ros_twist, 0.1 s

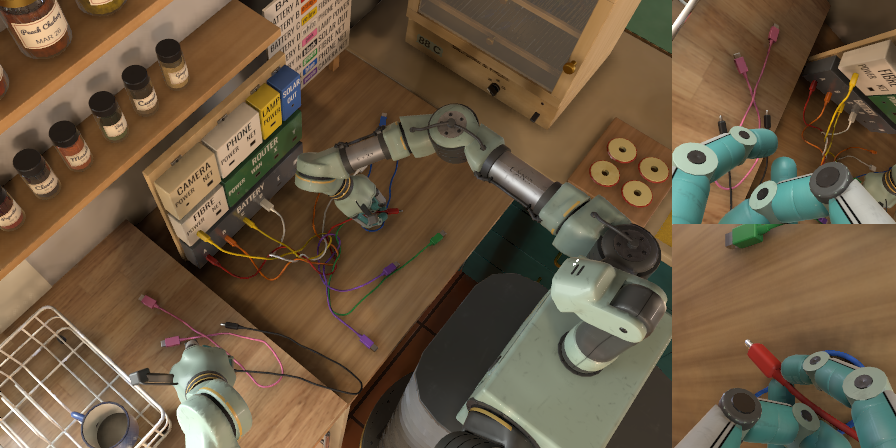R 480 -180 33, -46 -43 -78, 56 53 -63, 14, tips 0 29 102, 8 2 145, -8 3 145. L 486 339 298, 58 -27 -77, 70 -32 64, 20, tips 0 -28 100, 12 -7 146, -11 -7 146. Base. Camera 148 435 1333, 27 -36 -89, -77 -64 2

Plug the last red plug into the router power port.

right_twist: {linear: {x: 0.033, y: 0.020, z: 0.054}, angular: {x: -0.04, y: 0.04, z: 0.57}}
right_gripper: {position: 0.000}
right_thumb: {thumb_x: 0.000, thumb_y: 0.000, thumb_z: 0.000}
right_index: {index_x: 0.000, index_y: 0.000, index_z: 0.000}
right_middle: {middle_x: 0.000, middle_y: 0.000, middle_z: 0.000}
left_twist: {linear: {x: 0.000, y: 0.000, z: 0.000}, angular: {x: 0.00, y: 0.00, z: 0.00}}
left_gripper: {position: 0.021}
left_thumb: {thumb_x: 0.000, thumb_y: 0.000, thumb_z: 0.000}
left_index: {index_x: 0.000, index_y: 0.000, index_z: 0.000}
left_middle: {middle_x: 0.000, middle_y: 0.000, middle_z: 0.000}
cmd_vel: {linear: {x: 0.000, y: 0.000}, angular: {z: 0.00}}
